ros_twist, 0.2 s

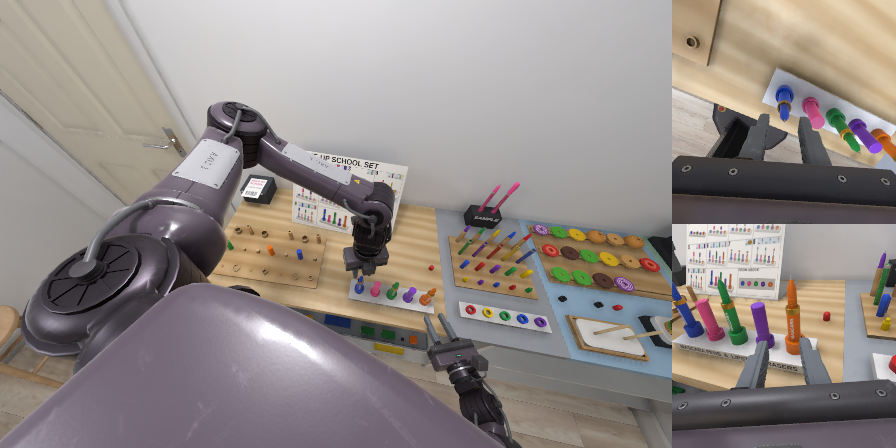R 419 -103 78, 71 67 -22, 68 -73 -1, 33. L 397 135 153, 0 0 -100, 69 -73 0, 32. Base. Head 34 53. Camera 117 40 768, 50 34 -80, 55 -83 0

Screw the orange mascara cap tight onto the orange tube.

right_twist: {linear: {x: 0.078, y: -0.001, z: -0.044}, angular: {x: -0.02, y: -0.03, z: 0.01}}
right_gripper: {position: 0.033}
left_twist: {linear: {x: -0.018, y: 0.119, z: 0.038}, angular: {x: 0.00, y: 0.01, z: 0.33}}
left_gripper: {position: 0.032}
cmd_vel: {linear: {x: 0.000, y: 0.000}, angular: {z: 0.00}}
head: {pan: 0.00, tilt: 0.00}
